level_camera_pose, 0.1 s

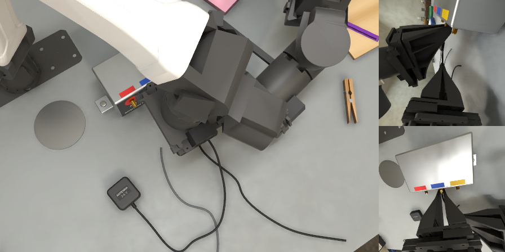R -60 601 232, -20 97 12, 84 11 53, 7. L 4 600 197, -71 26 -65, 24 96 13, 0. Camera 647, -2 96 30, 100 2 0
R485650308480597512584511553007 L501650299429526435524596513000

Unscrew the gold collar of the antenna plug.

R485650308498597524584488553000
